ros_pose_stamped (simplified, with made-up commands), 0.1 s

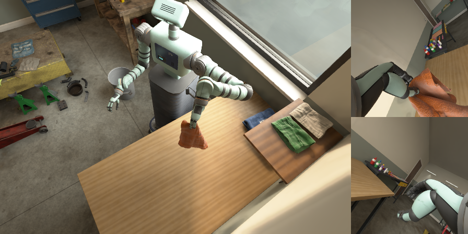R 486 -162 173, 57 26 -78, 81 0 59, 42, tips 13 12 105, 18 67 105, 4 67 105. L 403 428 512, 24 10 -97, -90 -36 -25, 5, tips 15 -26 105, 18 -51 108, 4 -37 97. Base. Camera 794 589 1342, -40 -27 -88, -60 80 3
right_pose: {position: {x: 0.4857, y: -0.1623, z: 0.1733}, orientation: {x: 0.638, y: 0.696, z: 0.304, w: 0.128}}
right_gripper: {position: 0.0422}
right_thumb: {thumb_x: 0.0127, thumb_y: 0.0122, thumb_z: 0.1047}
right_index: {index_x: 0.0178, index_y: 0.0669, index_z: 0.1049}
right_middle: {middle_x: 0.0037, middle_y: 0.0670, middle_z: 0.1050}
left_pose: {position: {x: 0.4030, y: 0.4281, z: 0.5122}, orientation: {x: -0.821, y: 0.556, z: -0.071, w: 0.106}}
left_gripper: {position: 0.0053}
left_thumb: {thumb_x: 0.0148, thumb_y: -0.0260, thumb_z: 0.1054}
left_index: {index_x: 0.0181, index_y: -0.0507, index_z: 0.1076}
left_middle: {middle_x: 0.0040, middle_y: -0.0371, middle_z: 0.0967}
base: {forward: 0.0000, left: 0.0000, turn_left: 0.000}

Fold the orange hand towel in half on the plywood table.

right_pose: {position: {x: 0.4861, y: -0.1626, z: 0.1730}, orientation: {x: 0.638, y: 0.696, z: 0.304, w: 0.128}}
right_gripper: {position: 0.0426}
right_thumb: {thumb_x: 0.0126, thumb_y: 0.0123, thumb_z: 0.1047}
right_index: {index_x: 0.0175, index_y: 0.0674, index_z: 0.1050}
right_middle: {middle_x: 0.0038, middle_y: 0.0670, middle_z: 0.1050}
left_pose: {position: {x: 0.4081, y: 0.4245, z: 0.5124}, orientation: {x: -0.815, y: 0.565, z: -0.073, w: 0.107}}
left_gripper: {position: 0.0022}
left_thumb: {thumb_x: 0.0127, thumb_y: -0.0286, thumb_z: 0.1048}
left_index: {index_x: 0.0183, index_y: -0.0535, index_z: 0.1079}
left_middle: {middle_x: 0.0042, middle_y: -0.0363, middle_z: 0.0966}
base: {forward: 0.0038, left: -0.0047, turn_left: 0.018}
